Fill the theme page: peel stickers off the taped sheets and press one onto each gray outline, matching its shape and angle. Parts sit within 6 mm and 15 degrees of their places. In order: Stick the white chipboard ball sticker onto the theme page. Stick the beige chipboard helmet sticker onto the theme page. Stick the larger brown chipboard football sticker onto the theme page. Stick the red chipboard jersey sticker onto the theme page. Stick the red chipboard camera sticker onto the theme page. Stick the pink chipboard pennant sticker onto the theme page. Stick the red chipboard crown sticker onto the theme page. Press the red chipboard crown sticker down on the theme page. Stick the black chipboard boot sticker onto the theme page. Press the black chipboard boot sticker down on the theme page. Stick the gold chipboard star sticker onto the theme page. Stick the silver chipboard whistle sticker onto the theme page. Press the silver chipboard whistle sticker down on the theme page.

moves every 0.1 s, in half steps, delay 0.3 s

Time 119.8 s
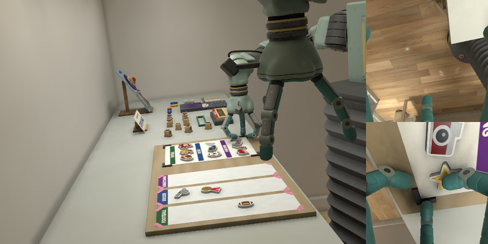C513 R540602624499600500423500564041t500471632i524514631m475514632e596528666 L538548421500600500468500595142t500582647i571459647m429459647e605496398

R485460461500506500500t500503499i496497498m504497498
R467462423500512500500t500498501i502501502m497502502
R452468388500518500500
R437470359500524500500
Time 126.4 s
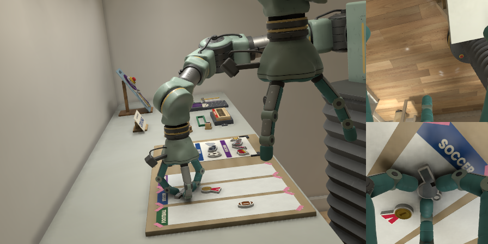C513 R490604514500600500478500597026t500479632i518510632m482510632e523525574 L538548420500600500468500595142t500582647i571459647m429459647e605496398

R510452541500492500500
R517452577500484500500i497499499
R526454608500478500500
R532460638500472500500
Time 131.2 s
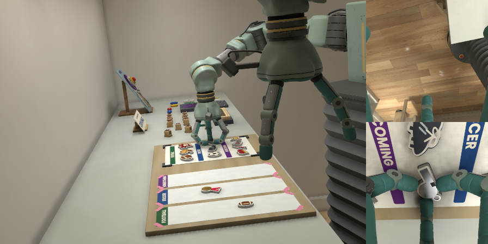C513 R513604620500600500413500550025t500479632i518510632m482510632e569521656 L538548421500600500468500595142t500582647i571459647m429459647e605496398

Rt500497500i502501500m498501500
Rt500496500i503502500m497502500
hold
Rt500498500i502501500
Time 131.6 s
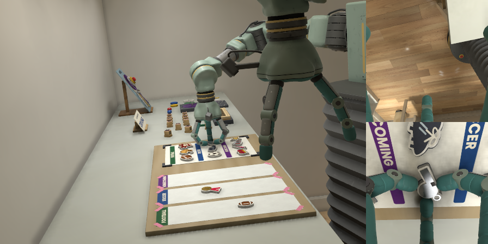C513 R513604620500600500413500550027t500479632i519511632m482510632e569521656 L538548421500600500468500595142t500582647i571459647m429459647e605496398

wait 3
R502494500
R502484500
R504472500i499500500m499501500
R514470501i499500500
R526476504i500501500m499501500
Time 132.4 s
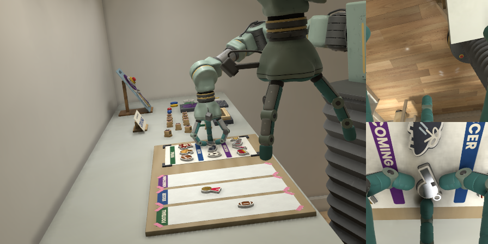C513 R513604620500600500413500550034t500475632i522512632m479512632e569521656 L538548421500600500468500595142t500582647i571459647m429459647e605496398

R533490507i501500500
R531500507
R520510504
R512516501
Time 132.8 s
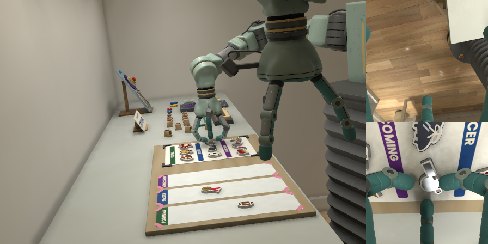C513 R514600620500600500413500550034t500475632i521513632m478512632e571520657 L538548421500600500468500595142t500582647i571459647m429459647e605496398

R506514499
hold
Ri500501501
hold
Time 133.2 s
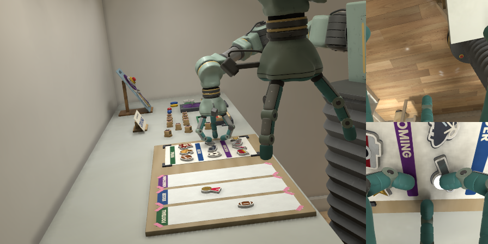C513 R517601621500600500414500550035t500475632i522512632m478513632e574521658 L538548421500600500468500595142t500582647i571459647m429459647e605496398

Ri501501502
hold
R502494500t500493502i510506505m492504503
R502480500t500489508i520512516m485509513
R502442496t500478514i530518517m480512513
R497394488t500479511i533519513m484510508
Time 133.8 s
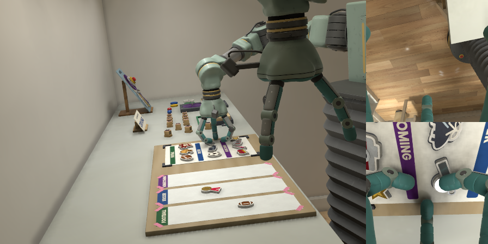C513 R517602621500600500413500550035t500474632i522512631m478513633e574522658 L538548421500600500468500595142t500582647i571459647m429459647e605496398

R494366474i532519505m489506503
R486352459t500493501i506503499
R487366445i493496499
R484388435t500498500i489494499
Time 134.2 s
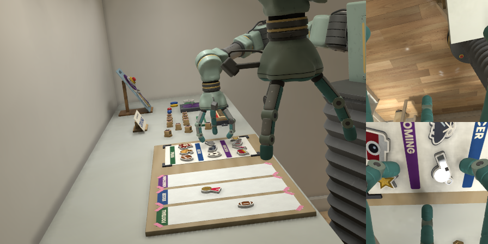C513 R517593620500600500413500550089t500451646i551530648m457525646e575521659 L538548421500600500468500595142t500582647i571459647m429459647e605496398

R482412429t500499500
R480434428
R480452428i499499500e442460459
R480466431
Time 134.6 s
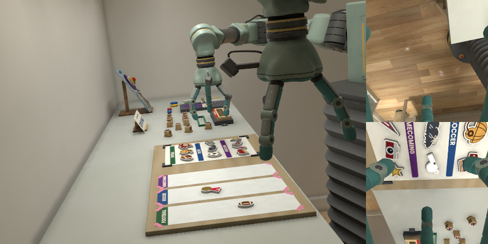C513 R515573612500600500413500550093t500446647i549528647m453527647e571517657 L538548421500600500468500595142t500582647i571459647m429459647e605496398

R485478439
R488486453
R493492468
hold
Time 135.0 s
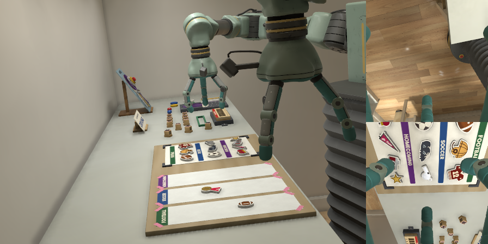C513 R511566601500600500414500550092t500446647i547527647m453527647e562511651 L538548421500600500468500595142t500582647i571459647m429459647e605496398

hold
hold
hold
hold
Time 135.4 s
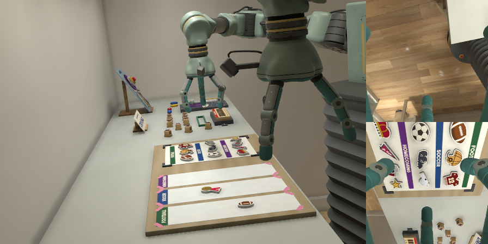C513 R509565596500600500414500550092t500446647i547527647m453527647e558509647 L538548421500600500468500595142t500582647i571459647m429459647e605496398

hold
hold
hold
hold
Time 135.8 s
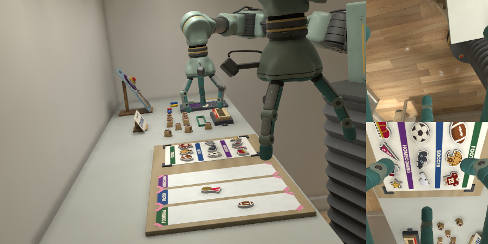C513 R509565596500600500413500550092t500446647i547527647m453527647e558509647 L538548421500600500468500595142t500582647i571459647m429459647e605496398

hold
hold
hold
hold
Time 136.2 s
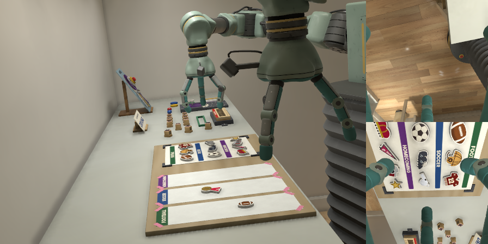C513 R509565596500600500413500550092t500446647i547527647m453527647e558509647 L538548421500600500468500595142t500582647i571459647m429459647e605496398

done
